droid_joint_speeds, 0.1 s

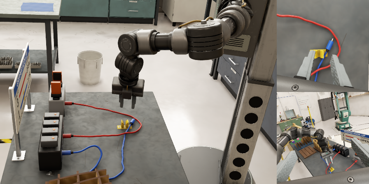R joints 114 26 -72 144 -32 -33 -44, 331 81 531, 24 97 -7, 97 -24 3, 110. L joints 110 77 -124 103 -65 16 -147, 416 491 103, 4 -31 -95, -99 -12 0, 32. Torso joints 732. Camera 209 1582 766, 13 -87 -48, -98 -19 8

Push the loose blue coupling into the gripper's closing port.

[0.01, -0.01, 0.00, 0.00, 0.00, -0.01, 0.01, 0.00, -0.07, -0.03, -0.01, 0.18, 0.00, -0.04, -0.35, 0.71, 0.000]
